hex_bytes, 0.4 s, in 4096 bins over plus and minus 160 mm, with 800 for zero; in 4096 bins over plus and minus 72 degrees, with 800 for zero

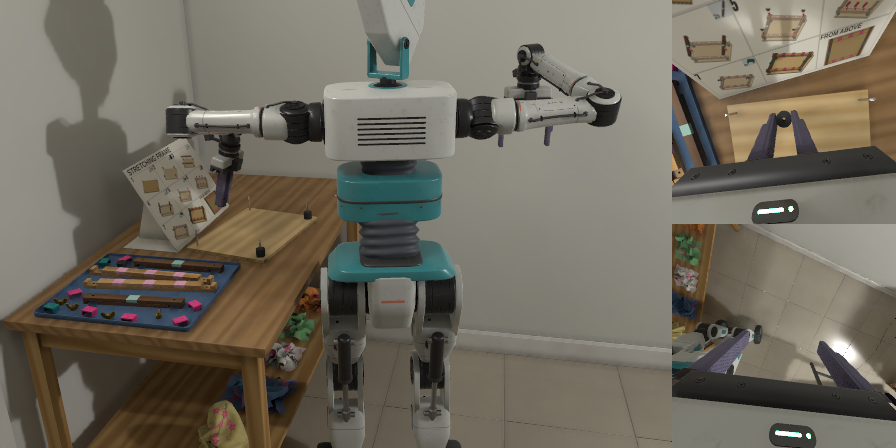R 555 546 1974, 0 100 0, 100 0 0, 128. L -394 740 2061, -23 97 9, 37 0 93, 27. Base. Camera 1623, -1 38 93, 100 3 0

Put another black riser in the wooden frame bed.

8008008008008008000007F3C6A7C47F77F9825FFF800800800
